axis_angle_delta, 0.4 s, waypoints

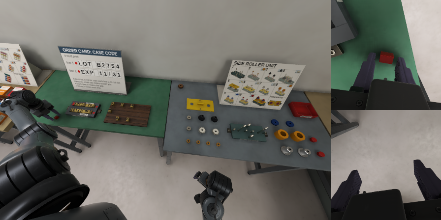R 350 -100 862, 0 0 -100, 0 -100 0, 94. L 7 862 884, 0 0 -100, -99 -10 0, 37. Base. Head 42 59. Camera 211 46 1606, 39 35 -85, 67 -74 0

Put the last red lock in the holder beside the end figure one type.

right position: 0.0 0.0 0.0
left position: 0.0 0.0 0.1; gripper: 0.0
base: 0.0 0.0 0.0
head: -0.2 0.0
